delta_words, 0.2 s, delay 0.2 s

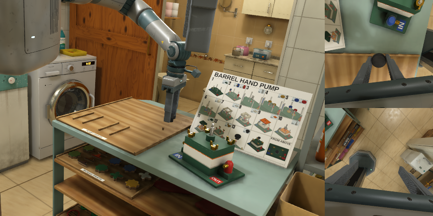R 44 34 396, 0 100 0, -5 0 -100, 128. L 78 421 1137, 0 100 0, -43 0 -90, 42. Camera 530, 4 32 95, 99 -11 0

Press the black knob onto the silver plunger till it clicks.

R left 1 tipaway 0 L right 75 up 60 near 95 tipaway 0 close 2
